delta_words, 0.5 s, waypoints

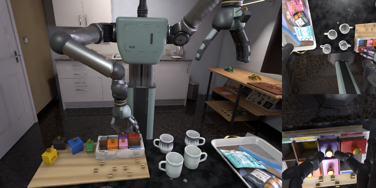R -83 469 704, 5 100 0, 99 -5 12, 18, tips 0 -18 145, 23 79 145, 0 18 146, -23 78 145. L 276 67 558, 0 100 0, -100 0 4, 126, tips 0 76 145, 23 -74 147, 0 -74 147, -23 -74 147. Base. Camera 1322, 1 35 94, 100 -2 0

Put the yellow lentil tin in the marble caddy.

R left 54 up 15 near 20 ccw 12 open 6t500497500i500519489m500502500r500521487 L right 0 B500500500
